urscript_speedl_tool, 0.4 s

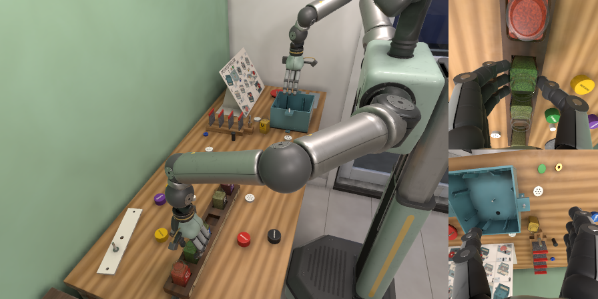R 293 589 1263, -1 100 1, -37 0 -93, 126, tips 0 -75 145, 23 74 147, 0 74 147, -23 74 147. L -145 774 534, 1 100 0, -93 1 38, 40, tips 0 29 145, 23 -28 146, 0 -29 147, -23 -27 146. Base. Camera 859, -3 60 80, 100 5 0

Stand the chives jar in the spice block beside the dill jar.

speedl(in_tool([0.000, 0.000, 0.000, 0.00, 0.00, 0.00]), a=5) # right
rq_move(0) # right
set_thumb([0.000, 0.000, 0.000]) # right
set_index([0.000, 0.000, 0.000]) # right
set_middle([0.000, 0.000, 0.000]) # right
set_ring([0.000, 0.000, 0.000]) # right
speedl(in_tool([-0.001, 0.001, 0.003, 0.00, 0.00, 0.00]), a=5) # left
rq_move(170) # left
set_thumb([0.000, 0.029, 0.007]) # left
set_index([0.000, -0.012, 0.002]) # left
set_middle([0.000, -0.024, 0.004]) # left
set_ring([0.000, -0.015, 0.005]) # left
set_base([0.000, 0.000, 0.000])
